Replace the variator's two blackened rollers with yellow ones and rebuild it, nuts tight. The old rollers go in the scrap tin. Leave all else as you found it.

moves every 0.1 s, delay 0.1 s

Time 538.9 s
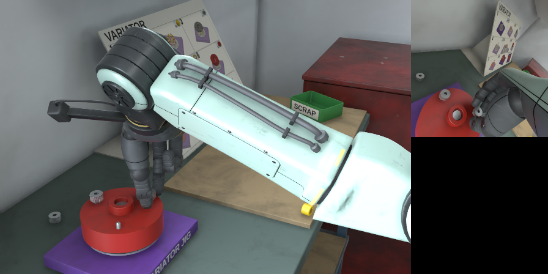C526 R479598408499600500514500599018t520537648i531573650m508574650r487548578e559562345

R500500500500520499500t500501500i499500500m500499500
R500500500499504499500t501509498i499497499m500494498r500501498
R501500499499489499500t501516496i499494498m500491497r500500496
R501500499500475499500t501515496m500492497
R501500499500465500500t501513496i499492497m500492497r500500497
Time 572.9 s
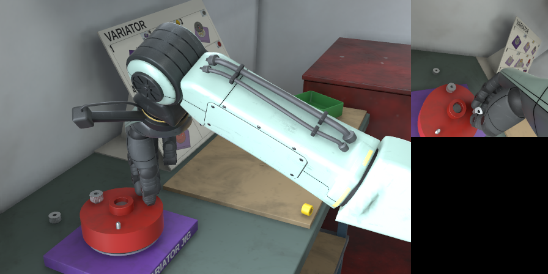C526 R479598408501600500471500596009t521542648i531570650m508571649r487550570e564564344

R501500500500467501500t500518494r500501498
R501500500500468500500
R501500500500468500500
R501500501500468501500
R501500501499472501500t500509497i499495498m500496498
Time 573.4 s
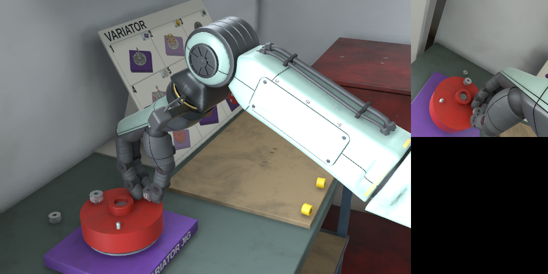C526 R479598408501600501420500560009t520542648i531570650m507571650r487551567e572565345

R500500501499479500500t501500500i500501500m500499500
R500500500500492500500t500499500m500501500
R500500500500507500500i500501500
R500500499499519500500t499500500i500501500m500501500
R500500499500527500500t500499500i500501500m500501500
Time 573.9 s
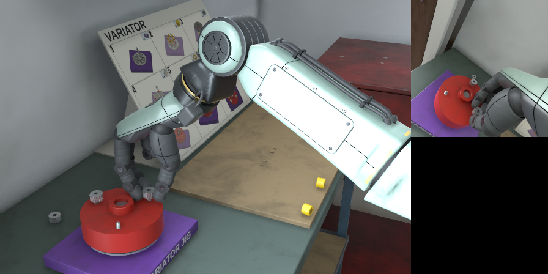C526 R479597408500600500412500548013t520540648i531572650m507573650r487551567e572565347

R499500499500531500500t500497500i500503500m500504500
R499500499500532500500i499503500
R499500500500532500500
R499500500500533499500i500502500m500500499r500498505
R499500499500535499500t500499500m500499500r500497507
